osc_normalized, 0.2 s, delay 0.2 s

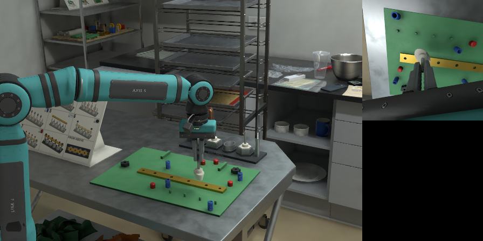R 638 -112 136, 0 0 -100, -75 67 0, 7. Camera -188 -1311 799, 50 79 -35, 84 -55 -3

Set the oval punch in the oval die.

[0.249, 0.179, 0.009, -0.002, 0.006, -0.205, 1.00]
